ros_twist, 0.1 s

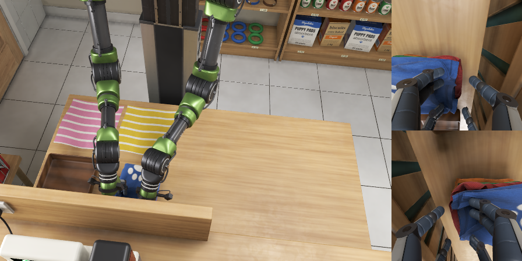R 602 -52 91, 0 14 -99, -100 2 0, 46, tips 0 -32 146, 12 31 147, -12 31 147. L 605 52 92, -1 -14 -99, 100 -2 0, 46, tips 0 32 145, 12 -31 147, -12 -31 147. Base. Camera 1083 276 1356, -55 -7 -83, -17 98 4

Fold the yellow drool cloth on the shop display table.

right_twist: {linear: {x: -0.001, y: 0.000, z: 0.063}, angular: {x: 0.00, y: 0.00, z: 0.00}}
right_gripper: {position: 0.046}
right_thumb: {thumb_x: 0.000, thumb_y: 0.000, thumb_z: 0.000}
right_index: {index_x: 0.000, index_y: 0.000, index_z: 0.000}
right_middle: {middle_x: 0.000, middle_y: 0.000, middle_z: 0.000}
left_twist: {linear: {x: -0.013, y: 0.001, z: 0.063}, angular: {x: -0.07, y: -0.05, z: 0.00}}
left_gripper: {position: 0.045}
left_thumb: {thumb_x: 0.000, thumb_y: 0.000, thumb_z: 0.000}
left_index: {index_x: 0.000, index_y: 0.000, index_z: 0.000}
left_middle: {middle_x: 0.000, middle_y: 0.000, middle_z: 0.000}
cmd_vel: {linear: {x: 0.000, y: 0.000}, angular: {z: 0.00}}
